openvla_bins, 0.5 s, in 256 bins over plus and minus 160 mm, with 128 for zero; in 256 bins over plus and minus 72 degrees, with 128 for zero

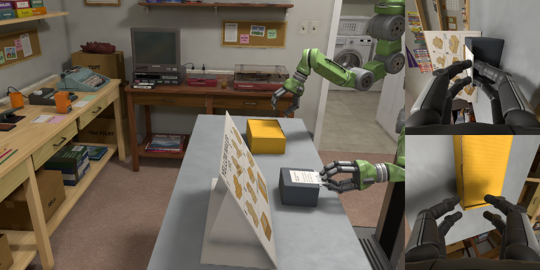R 352 -116 1532, -43 83 35, -90 -39 -19, 43, tips 18 -29 147, 18 30 147, -18 29 146, -18 -29 147. L 399 141 1104, -97 13 19, 19 91 37, 0, tips 19 7 146, 18 -8 147, -18 -8 147, -18 6 147. Base. Camera 1522, 1 -92 -40

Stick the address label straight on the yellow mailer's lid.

128 128 128 128 128 128 87 128 128 128 128 128 128 128 128 128 128 128 128 128 122 126 127 130 123 0 128 122 125 128 137 124 128 136 124 128 120 124 128 128 128
